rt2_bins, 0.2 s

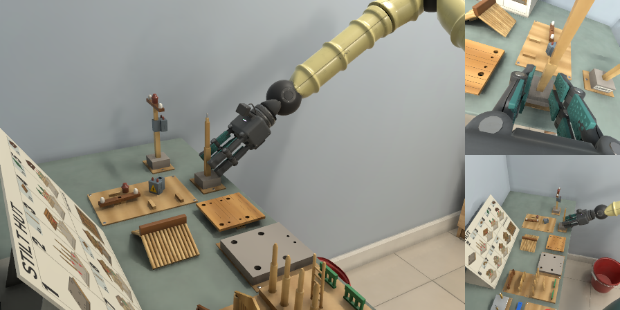R 744 -256 58, 58 58 -57, 71 -70 0, 34. Camera 436 654 519, 25 -87 -42, -96 -29 2

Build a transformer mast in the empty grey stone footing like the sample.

0 127 127 129 128 128 128 178
